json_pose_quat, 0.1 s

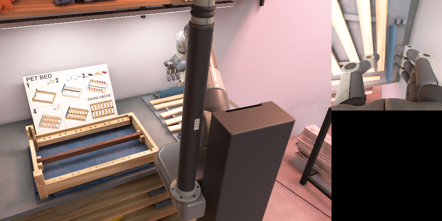R 813 -185 141, 22 2 -97, 97 10 22, 39, tips 0 -32 176, 30 30 178, 0 30 178, -30 30 178. Base. Camera -590 444 919, 78 -32 -54, -36 -93 3
{"arm": {"position": [0.813, -0.185, 0.141], "rotation": [0.075, 0.666, 0.737, 0.084], "gripper": 0.039, "thumb": [0.000, -0.032, 0.176], "index": [0.030, 0.030, 0.178], "middle": [0.000, 0.030, 0.178], "ring": [-0.030, 0.030, 0.178]}, "base": [0.000, 0.000, 0.000]}

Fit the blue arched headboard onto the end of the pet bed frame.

{"arm": {"position": [0.837, -0.222, 0.143], "rotation": [0.084, 0.667, 0.735, 0.090], "thumb": [0.000, -0.032, 0.175]}, "base": [0.000, 0.000, -0.001]}
